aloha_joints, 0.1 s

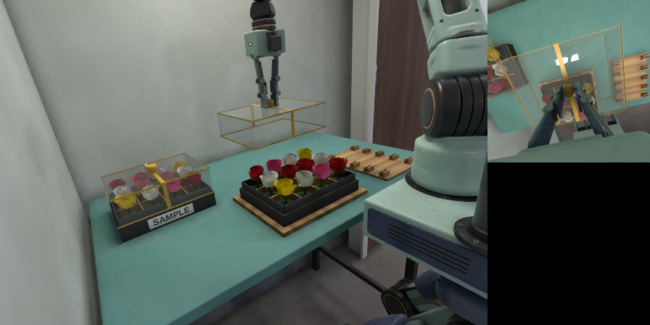R joints 49 31 84 96 -31 81 39, 464 93 256, 1 1 -100, 0 -100 -1, 24. Torso joints 295. Base. Camera -174 558 371, 82 -45 -35, -52 -84 -12
[0.852, 0.538, 1.472, 1.678, -0.543, 1.415, 0.686, 0.18, 0.295, 0.000, 0.000, 0.000]

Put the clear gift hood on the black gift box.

[1.048, 0.452, 1.657, 1.812, -0.450, 1.380, 0.695, 0.14, 0.295, 0.000, 0.000, 0.000]
